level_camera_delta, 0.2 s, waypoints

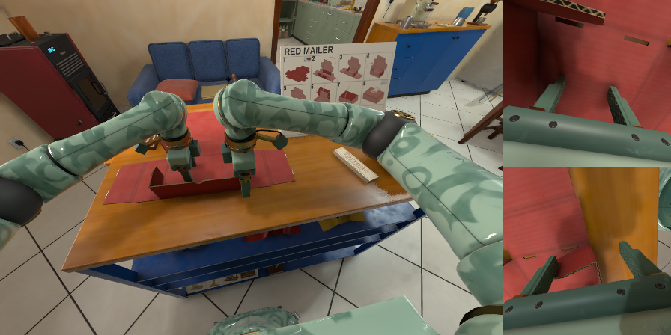R -22 364 286, 0 100 0, 14 0 -99, 97. L -186 403 335, 1 100 0, -15 0 99, 66. Base. Head -11 49. Camera 417, 0 75 66, 100 0 0

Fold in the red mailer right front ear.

R472501499500500500460 L500515500499500499501 B500500500
